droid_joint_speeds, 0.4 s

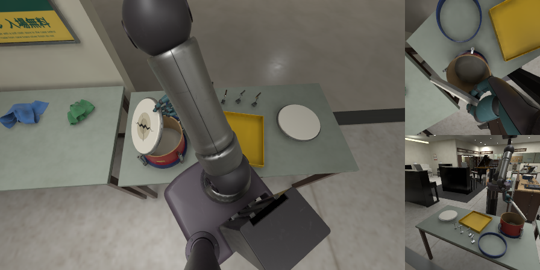R joints -8 35 -25 117 61 50 43, 470 48 378, 23 88 -42, -11 -41 -91, 0, tips 15 39 123, 24 53 125, 6 54 123, -10 43 56, -22 41 51. Torso joints 876. Base. Head -33 63. Camera -4 121 1021, 37 -24 -90, -54 -84 0

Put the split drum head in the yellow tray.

[0.25, -0.30, -0.38, 0.35, -0.01, 0.03, 0.03, 1.00, 0.000, 0.000, 0.000, 0.000, 0.000, 0.000, 0.000, 0.000, 0.000, 0.000, 0.000, 0.000, 0.000, 0.000, 0.000, -0.003, 0.000, 0.000, 0.000, 0.00, 0.00]
